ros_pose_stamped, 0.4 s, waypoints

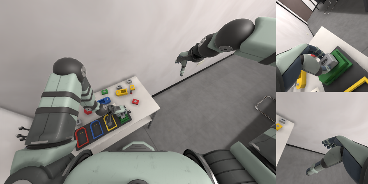R 511 -225 1215, 0 0 -100, 100 0 0, 81, tips 13 -10 103, 18 89 104, 3 90 105, -11 90 102. L 376 121 877, 0 0 -100, -50 86 0, 28, tips 12 -19 104, 19 -59 105, 6 -59 105, -8 -36 47. Base. Head 0 56. Camera 126 -1 1555, 56 0 -83, 0 -100 0
right_pose: {position: {x: 0.5111, y: -0.2246, z: 1.2146}, orientation: {x: -0.707, y: -0.707, z: 0.000, w: 0.001}}
right_gripper: {position: 0.0806}
right_thumb: {thumb_x: 0.0125, thumb_y: -0.0103, thumb_z: 0.1033}
right_index: {index_x: 0.0178, index_y: 0.0890, index_z: 0.1043}
right_middle: {middle_x: 0.0033, middle_y: 0.0896, middle_z: 0.1053}
right_ring: {ring_x: -0.0105, ring_y: 0.0899, ring_z: 0.1022}
left_pose: {position: {x: 0.3764, y: 0.1207, z: 0.8766}, orientation: {x: 0.260, y: -0.966, z: 0.001, w: 0.000}}
left_gripper: {position: 0.0276}
left_thumb: {thumb_x: 0.0123, thumb_y: -0.0187, thumb_z: 0.1042}
left_index: {index_x: 0.0195, index_y: -0.0588, index_z: 0.1051}
left_middle: {middle_x: 0.0055, middle_y: -0.0589, middle_z: 0.1051}
left_ring: {ring_x: -0.0085, ring_y: -0.0358, ring_z: 0.0468}
base: {forward: 0.0000, left: 0.0000, turn_left: 0.000}
head: {pan: -0.002, tilt: 0.978}

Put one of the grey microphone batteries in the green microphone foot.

right_pose: {position: {x: 0.5112, y: -0.2245, z: 1.2146}, orientation: {x: -0.707, y: -0.707, z: 0.000, w: 0.001}}
left_pose: {position: {x: 0.3764, y: 0.1200, z: 0.8614}, orientation: {x: 0.260, y: -0.965, z: 0.002, w: 0.000}}
left_gripper: {position: 0.0127}
left_thumb: {thumb_x: 0.0150, thumb_y: -0.0428, thumb_z: 0.0964}
left_index: {index_x: 0.0180, index_y: -0.0452, index_z: 0.1012}
left_middle: {middle_x: 0.0050, middle_y: -0.0460, middle_z: 0.1002}
left_ring: {ring_x: -0.0084, ring_y: -0.0359, ring_z: 0.0468}
base: {forward: -0.0002, left: 0.0001, turn_left: 0.000}
